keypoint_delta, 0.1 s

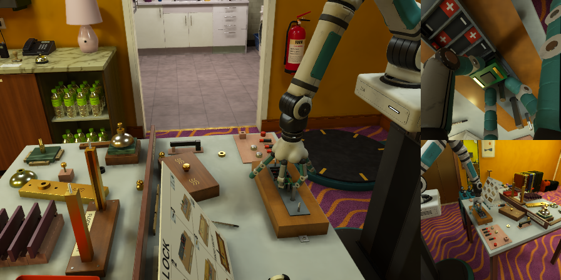R 231 599 863, 0 100 0, 11 0 -99, 39, tips 0 -26 145, 99 -32 141, 17 23 147, -17 23 146, -102 -33 139. Base. Camera 662, 0 47 88, 100 1 0

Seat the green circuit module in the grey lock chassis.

R500495501499500504500500495t500493503i500500500m500500500r500500500l500500500 B500500500
